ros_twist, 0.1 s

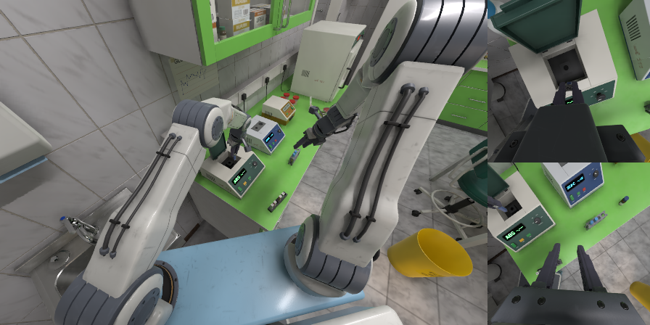R 705 -354 1137, 41 11 -90, 8 -99 -8, 34. L 815 -69 1030, 23 12 -97, 48 -88 0, 12. Camera 236 -14 1634, 64 -12 -76, -18 -98 0

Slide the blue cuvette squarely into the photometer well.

right_twist: {linear: {x: 0.000, y: 0.000, z: 0.000}, angular: {x: 0.00, y: 0.00, z: 0.00}}
right_gripper: {position: 0.034}
left_twist: {linear: {x: 0.062, y: 0.050, z: -0.106}, angular: {x: -0.03, y: 0.02, z: 0.65}}
left_gripper: {position: 0.009}
